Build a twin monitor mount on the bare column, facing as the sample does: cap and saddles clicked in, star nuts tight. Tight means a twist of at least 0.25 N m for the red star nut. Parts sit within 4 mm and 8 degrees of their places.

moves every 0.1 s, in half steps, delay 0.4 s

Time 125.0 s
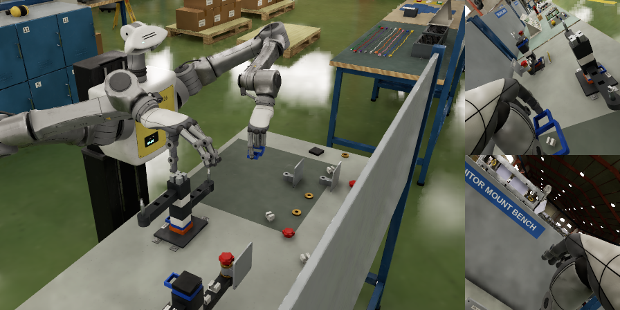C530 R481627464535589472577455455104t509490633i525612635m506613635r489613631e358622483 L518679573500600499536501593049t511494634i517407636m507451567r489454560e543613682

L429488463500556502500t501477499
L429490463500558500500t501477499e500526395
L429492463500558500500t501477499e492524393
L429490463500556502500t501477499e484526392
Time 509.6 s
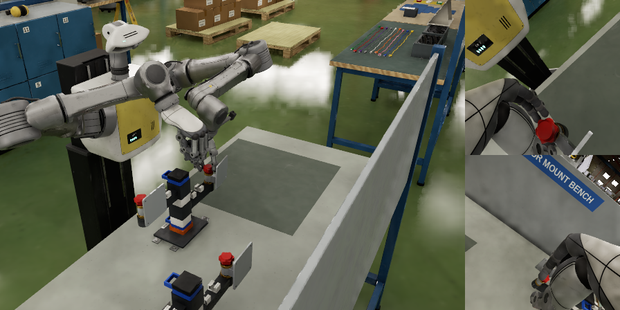C530 R477647504500600500586501450010t515532634i517570635m507547580r489544571e372614486 L481697574525596485581471449045t514480634i526419635m507419636r489457570e523619640

L504498499496396509500e483444539
L504498501492400508500
L504498501490402506500
L503496503490416506500e440414509
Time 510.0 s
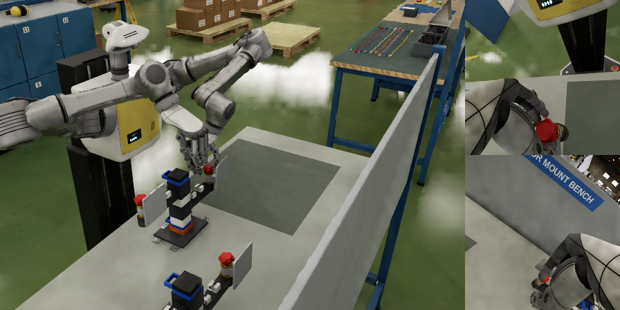C530 R477647504500600500586501450010t515532634i517570635m507547580r489544571e372614486 L482696574526596509591473533044t514480634i526419635m507419636r489457571e521609650

L501496504491434504500e446432502
L499498504493462503500
L499500506496486501500
hold
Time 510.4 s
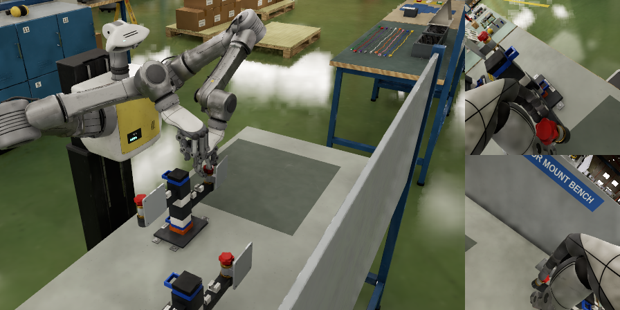C530 R477647504499600500586501450010t515532634i517570635m507547580r489544571e372614486 L482697574512598518553479582044t514479634i526419635m507419636r489457571e515597655

hold
L498500501500502500500m500502499
Lt501496500i500504500m500505499
L499498504500504500500m500505500
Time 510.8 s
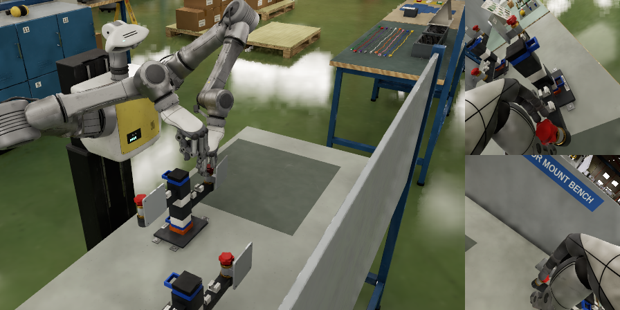C530 R477647504500600500586501450010t515532634i517570635m507547580r489544571e372614486 L482696574506599516532483593044t514479634i526419635m507419636r489457571e509588656

L499498504500508500500t500499500i500504500m500504500
L500498502500520498500t500502500i500504500m500504500
L498500501500534498500i500504500m499500500
L497500503500556500500i500504500m500499500
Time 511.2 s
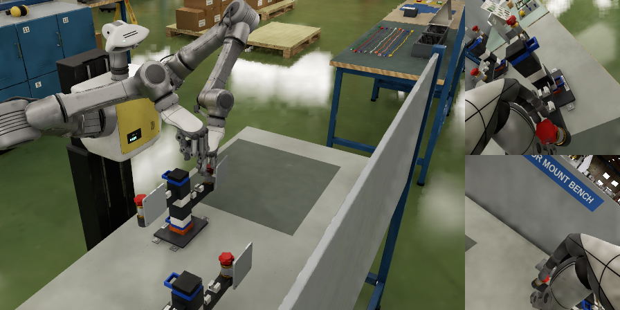C530 R476647504500600500586501450010t515532634i517570635m507547580r489544571e372614486 L482696574506599516533483593040t514478634i526421635m507422635r489457571e509588656

L497500505500576500500i500505500
L498500508500592500500t500494499i499502499m500503499e565608493
L499500506500602500500t501483497i499507498m500509498r500500498e546598472
L497498505502606500500t502474494i498512497m499513496r500500497
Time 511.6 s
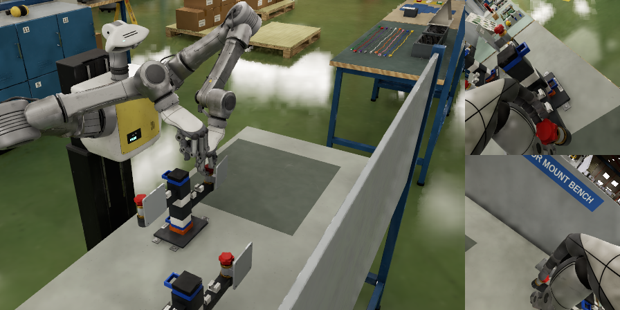C530 R476647504500600500586500450010t515532634i517570635m507547580r489544571e372614486 L482696574510598515551482584038t514479634i526426635m507425635r489457571e511591656

L497498505502608500500t502474493i498515496m499513496r500500497e514568442
L499500506502606500500t502473492i498516495m500513495r500500497
L499500506500606498500t502473492r500500497e492536437
L501500506500606498500t502473492r500500497
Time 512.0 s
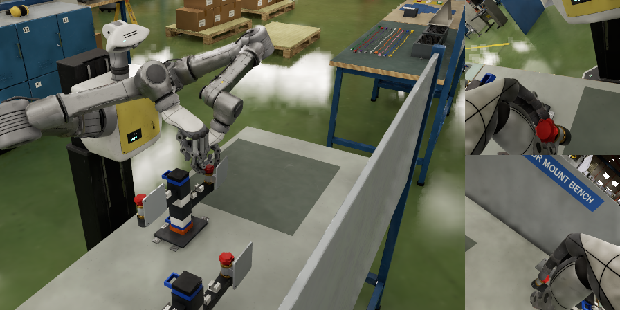C530 R477647504500600500586501450010t515532634i517570635m507547580r489544571e372614486 L482696574517598503596483522033t514476634i526426635m507427635r489456569e525616653

L501498504501606496500t502473492i498515496r500499497e483520441
L503500505501606496500t502472492r500499497
L503500503501606496500t502473492r500499497e482512453
L503498503501606496500t502473492r500499497e480500461
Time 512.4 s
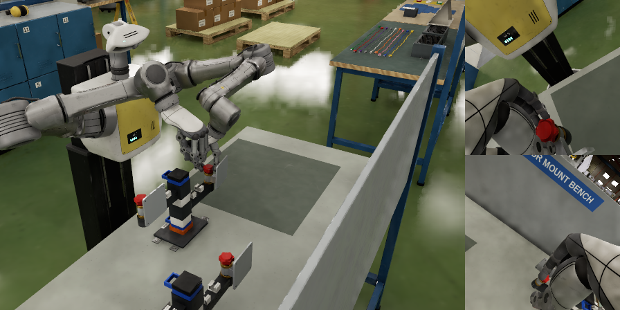C530 R477647504500600500586501450010t515532634i517570635m507547580r489544571e372614486 L482697574513599489582483446032t514475634i526427635m507427635r489456565e525625641

L502498500499602496500t502473492i498516496e478478470
L502500500499586496500t502473492r500499499e482480479
L500498500500564498500t501473492r500499499
L500498500500536498500t501474492
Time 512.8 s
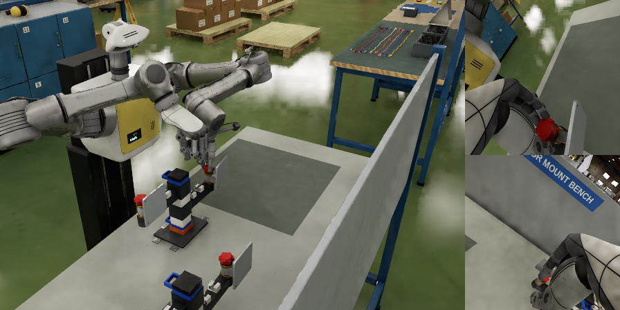C530 R477647504500600500586501450010t515532634i517570635m507547580r489544571e372614486 L482697575502598483519483403032t514475634i525426635m507427635r489455562e522627632

Lt501474492i498517495
Lt501474492m499513495
Lt501474492
Lt501480495i498513497m499510497
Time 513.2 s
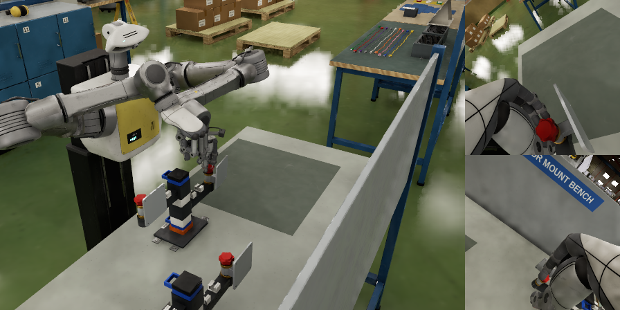C530 R477647504499600500586501450010t515532634i517570635m507547580r489544571e372614486 L482697575494599484471483406032t514475634i526426636m507427635r489454560e520625629

Lt500493499i499504499m500504499
Lt500501500i500499500m501500500
L500500500496496499500m501500500
L500500500496492499500t500501500m500500499
L500500502496480499500t500501500i500500499m500500499
L498500501496466499500t500503500i500498500m500498500
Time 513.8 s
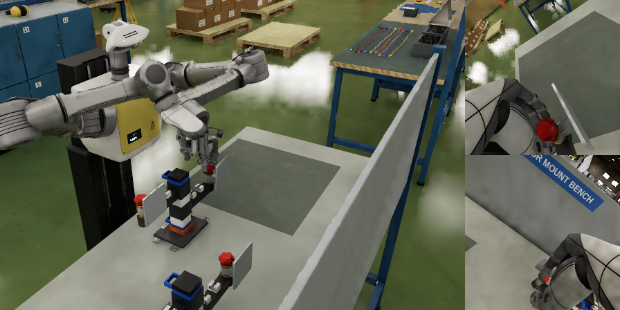C530 R477647504500600500586501450010t515532634i517570635m507547580r489544571e372614486 L482696575494599484470483406034t514475634i526425636m507426635r489454560e520625629

L497500503494444501500t499505500i499494500m500495500r500501503e505492513
L495498503490424500500t499504500i499494500m499494500r500502506
L495498503488410497500t500501500i500497500m499496500r500502508e510486529
L495498503490400498500m500499500r500502507
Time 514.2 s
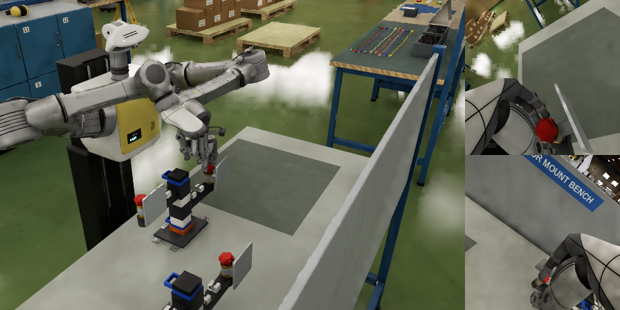C530 R477647504500600500586501450010t515532634i517570635m507547580r489544571e372614486 L482697575497598482481481404037t514477634i526423635m507424635r489454560e520625630

L496498501492396498500i500501500m500501500r500501505e510486535
L496498501494396499500
L496498499496396499500e506478536
L499498498498396500500r500500501
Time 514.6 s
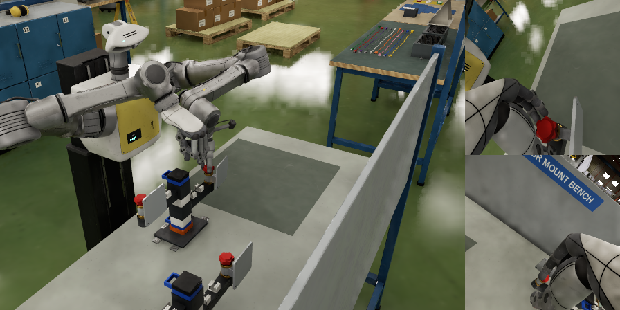C530 R477647504500600500586501450010t515532634i517570635m507547580r489544571e372614486 L482697574511597477538474411046t514481634i526418636m507418635r489456567e521622634

L499498498498398501500e500470537
L500498498497396503500
L502496499496396507500e492460541
L504498499496396509500
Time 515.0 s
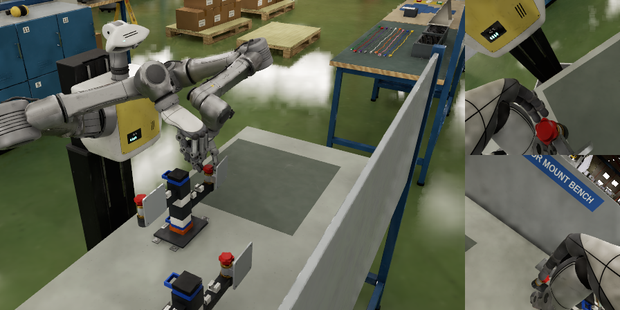C530 R477647504500600500586501450010t515532634i517570635m507547580r489544571e372614486 L482697574528596492592471474045t514480634i525418636m507419635r489457571e523616644

L504498499494396509500e473436535
L504498501490400508500
L503496503488416506500e444414512
L501496504491438504500
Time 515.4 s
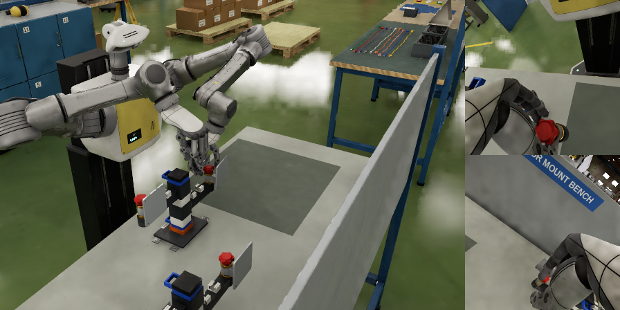C530 R477647504500600500586501450010t515532634i517570635m507547580r489544571e372614486 L482697574524597510588474539045t514480634i525418636m507419635r489457571e522609650

L499498506495468503500e464460496
L499500506498490501500
hold
hold
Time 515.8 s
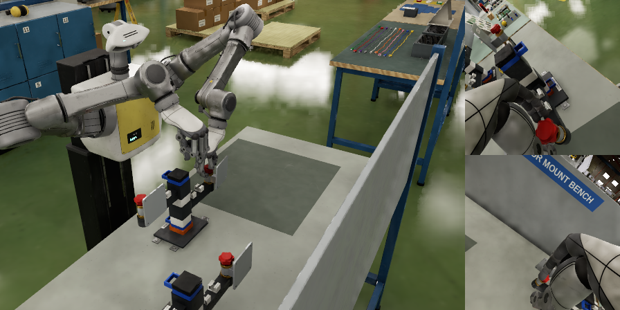C530 R476647504500600500586501450010t515532634i517570635m507547580r489544571e372614486 L482697574509598517544481588045t514480634i525418636m507419635r489457571e513593655

hold
hold
L498498501t500497500i500504500m500503500
L498498501500502498500t501496500i500506499m500505500
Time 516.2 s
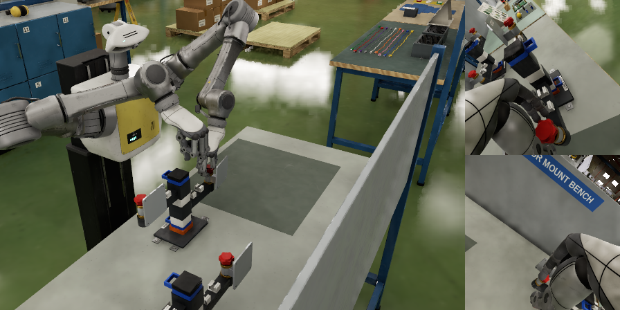C530 R477647504499600500586501450010t515532634i517570635m507547580r489544571e372614486 L482697574506599516536483592045t514480634i525418636m507419635r489457571e508587655

L500498502500504500500i500506500
L499498504500508500500t501496500i500505500m500505500
L497500503498520500500t500501500i500504500m500505500
L497500503500534500500i500500499
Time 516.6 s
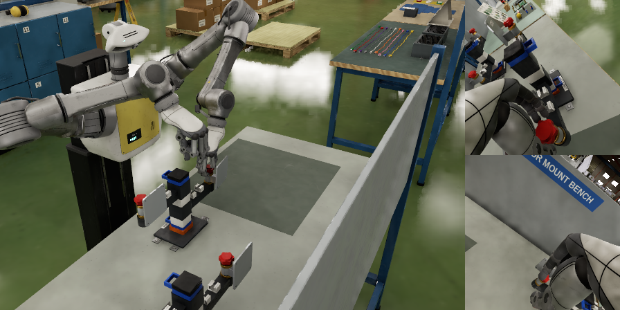C530 R477647504500600500586501450010t515532634i517570635m507547580r489544571e372614486 L482696574506599516536483592042t514479634i525421636m507421635r489457571e508587655

L497500503500556500500t500495499i500503499m500501499
L497500505500576500500t501483497i499508498m500506497r500499497
L499500506500592500500t502474494i499512498m500510496r500500497e558602487
L497500505500602498500t502472492i498514496m500513495r500500497
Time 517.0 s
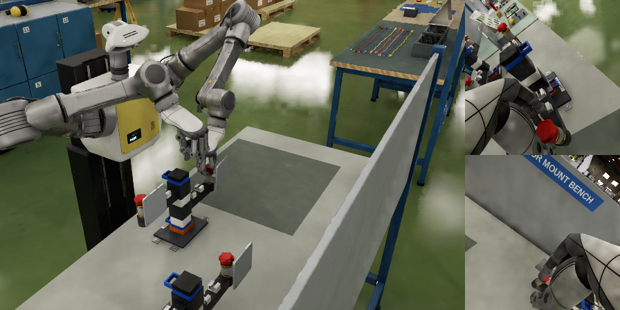C530 R476647504500600500586500450010t515532634i517570635m507547580r489544571e372614486 L482696574508599515546483587036t514478634i526426635m507426635r489457571e510589656

L495500505502606499500t502474492r500500497e524578450
L497500505502608500500t502473492i498515496m499514495r500500497e510562441
L499500506502606500500t502473492r500500497
L499500504500606498500t502473492r500499497e493538435
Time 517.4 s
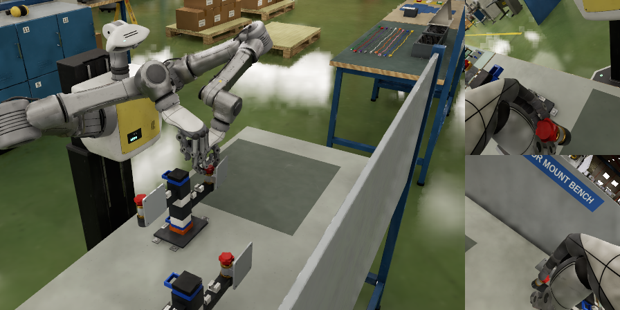C530 R477647504500600500586500450010t515532634i517570635m507547580r489544571e372614486 L482696574516598507587483546032t514475634i526426635m507426635r489456569e523608657

L501502504500606498500t502472492r500499497
L501502504500606498500t502473492m500512496r500499497e483522441
L501502502501606496500t502473492i497515496
L501500502501606496500t502472492r500499498e481514450
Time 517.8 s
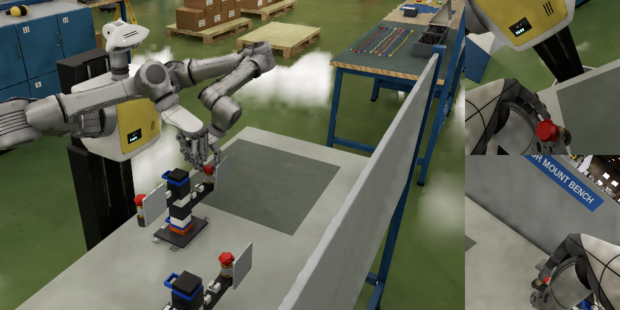C530 R477647504500600500586501450010t515532634i517570635m507547580r489544571e372614486 L482696574515598492590483460031t514475634i526427635m506428634r489456564e525623643

L502500500501606496500t502473492e480500461
L500502500501604496500t502473492r500498499e477480468
L500502500501586496500t502474492e482480479
L500500500500564498500t501473492
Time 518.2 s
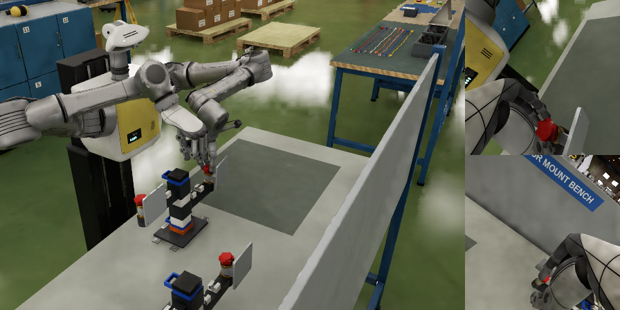C530 R477647504500600500586501450010t515532634i517570635m507547580r489544571e372614486 L482696575507598483543482411032t514475634i526427635m506427635r489455562e523627635

L500502500499536498500t501474492i497517495
L498502500t501474492
L498500500499502498500t501474492
Lt501474492i498517495
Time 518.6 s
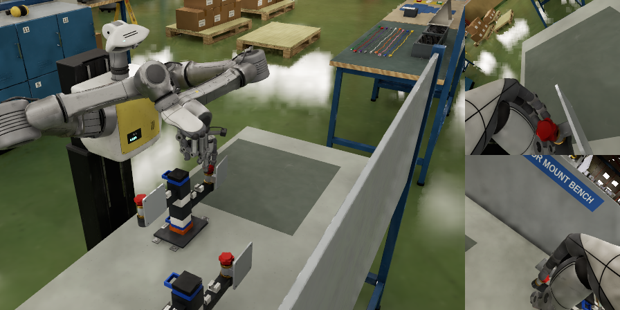C530 R477647504500600500586501450010t515532634i517570635m507547580r489544571e372614486 L482696575495599483476483405031t515474634i526426636m506427635r489453560e520624630

Lt501480495i498513497m501510497
Lt500493499i499504499m500503499
L498502500498498500500t500501500i499500500m499500500
L498502500498496500500i500499500m499500500
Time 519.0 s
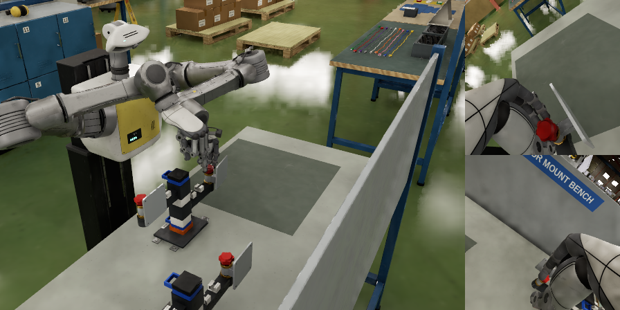C530 R477647504500600500586501450010t515532634i517570635m507547580r489544571e372614486 L482696575494598484466483408031t515474634i526426636m506427635r489453560e520625629

L498500501498492500500t500501500m500500499
L498500501496480499500t500501500i500500499m500499500
L498500501494464499500t500503500i499498500m500497500
L497500503492442500500t499505500i499494500m501494500r500501503e505494513
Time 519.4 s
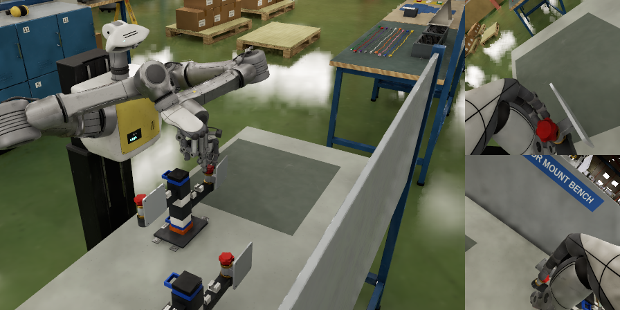C530 R477647504500600500586501450010t515532634i517570635m507547580r489544571e372614486 L482696575493598484467482407035t514476634i526424636m505425636r489453560e520625629

L497500503490424500500t499503500i499495500r500503506
L495498503490410500500r500503507e510490527
L495498503490400498500i500500499r500502507
L496498501492394498500i500501500e509482533
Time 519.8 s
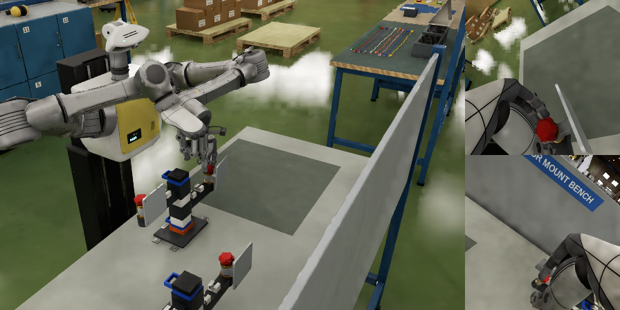C530 R477647504500600500586501450010t515532634i517570635m507547580r489544571e372614486 L482697574499598479493479402041t514479634i526421636m506422635r489453561e520624631

L496500501494394499500r500500503
L496498499497394497500e504476534
L497498497498394500500
L499498496498396501500e500470537
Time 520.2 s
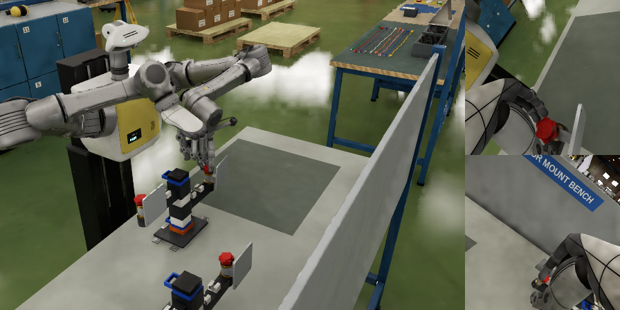C530 R477647504500600500586501450010t515532634i517570635m507547580r489544571e372614486 L482697574515596477551473419046t514480634i525418635m506419635r489457569e522622636

L501498496497396503500
L502498499496396507500e494460544
L504498501496394509500
L504496501492394508500e474436539
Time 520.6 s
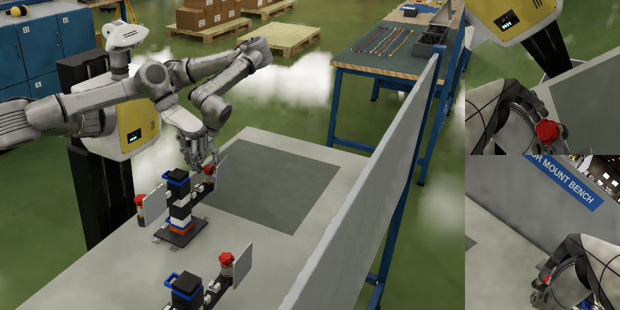C530 R477647504500600500586501450010t515532634i517570635m507547580r489544571e372614486 L482697574529596497595471491045t514480634i525418636m506419635r489456571e523614645

L504496501490398508500e456418529
L503496503490416506500
L501498504491438504500
L499498504493466503500e464458496
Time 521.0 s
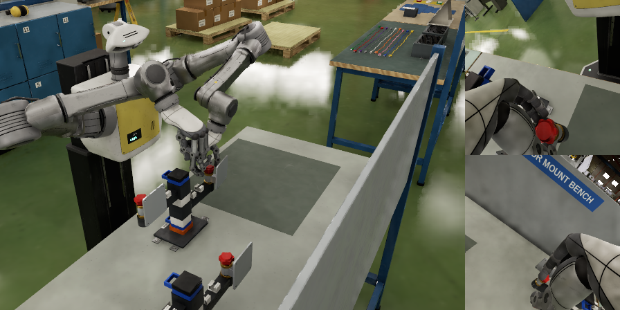C530 R477647504499600500586501450010t515532634i517570635m507547580r489544571e372614486 L482697574518597515574476563045t514480634i525418636m506418635r489456571e519603654

hold
hold
hold
hold
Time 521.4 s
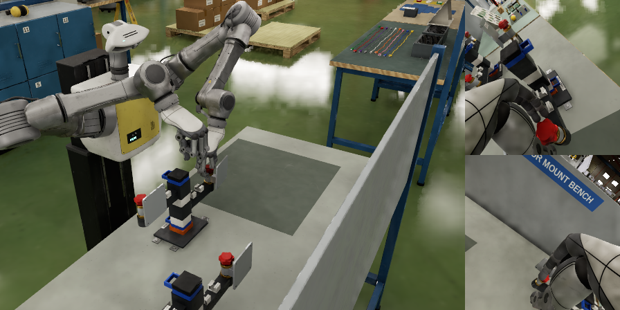C530 R476647504500600500586501450010t515532634i517570635m507547580r489544571e372614486 L482697574507598516538482591045t514480634i525418636m506418635r489456571e510590655

hold
Lt500497500i500504500m500503500
Lt501496500i500506500m500505500
L499500504500504500500i500506500
L499500504500508500500t500500501i500506500m500505500
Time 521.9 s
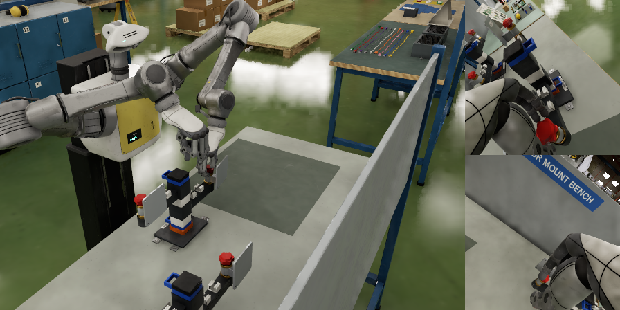C530 R477647504499600500586501450010t515532634i517570635m507547580r489544571e372614486 L482697574507599516537483592045t514480634i525418636m506418635r489456571e508588655

L498500501500518500500t500502500i500506500m500505500
L498500501500532498500i500501500m500505500
L497500505500556498500t501492499i500504499m500501499
L499500506500576500500t502481496i499509497m500505497r500500498
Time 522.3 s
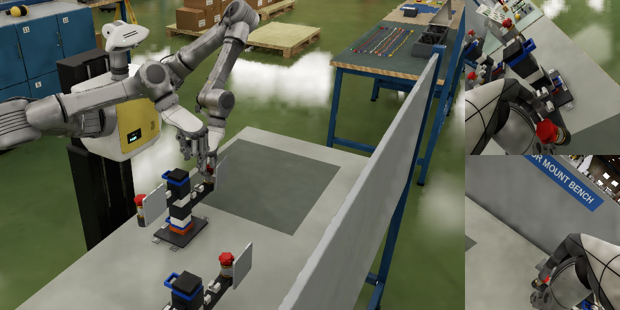C530 R477647504500600500586501450010t515532634i517570635m507547580r489544571e372614486 L482697574507599516538483591037t514477634i525424636m506423635r489456571e509589656

L499500506500590502500t503472493i499514496m500510496r500500497e560604489
L497500505502600500500t502472492i498516495m500512495r500500497
L497500505502604499500t502473493i498518495m500513496r500500497e525578453
L497500505500604500500t502474493r500500497
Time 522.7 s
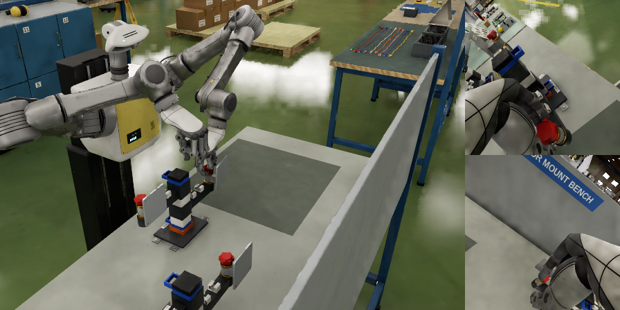C530 R476647504500600500586500450010t515532634i517570635m507547580r489544571e372614486 L482697574513598513565482574035t514477634i526426636m506427635r489456571e520603657

L499500506500604500500t502473492r500500497e500548438
L501500506502606499500t502472492i497516495r500499497
L501500504503604497500t502472492r500499497e484526435
L501500502500604498500t502472492r500499497
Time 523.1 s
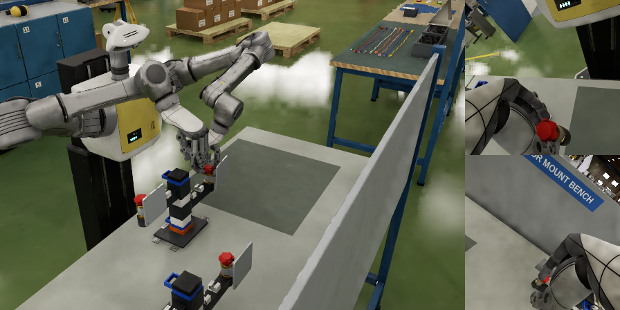C530 R477647504500600500586501450010t515532634i517570635m507547580r489544571e372614486 L482697574518598501598482510032t514475634i526427636m507428634r489456567e526620650

L501500502500604498500t502472492e482516446
L501500502501604496500t502472492r500499498
L502500500499604496500t502472492e483508459
L502500500499602496500t502473492r500498499e478480470
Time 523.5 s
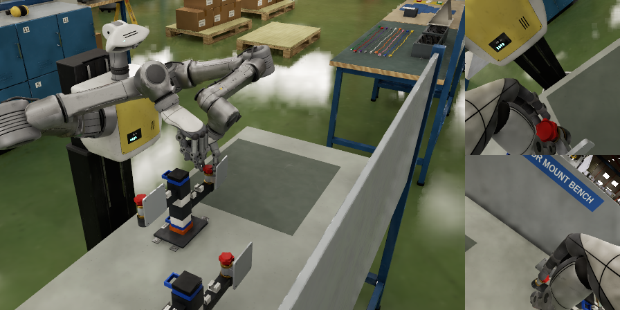C530 R477647504500600500586501450010t515532634i517570635m507547580r489544571e372614486 L482697574514598490582483445032t514475634i526427636m507428635r489456563e525625640

L502500500501584496500t502473492i498517495e480472479
L500500500500562498500t502473492
L498500500499536498500t502473492
Lt502474492
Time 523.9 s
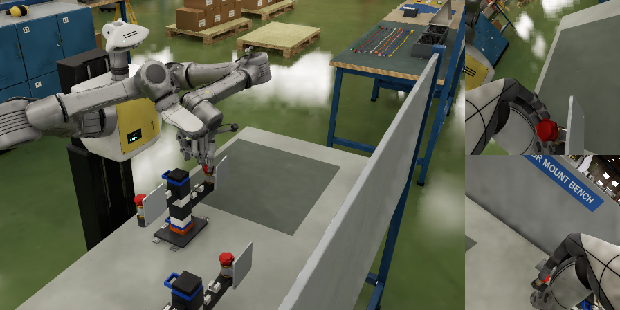C530 R477647504499600500586501450010t515532634i517570635m507547580r489544571e372614486 L482697575502598482518482403032t514475634i526426636m507428635r489454561e522628632

L498500500t502473492
Lt502473492
Lt501480495i498513497m500509497
Lt500493499i499505499m500503499
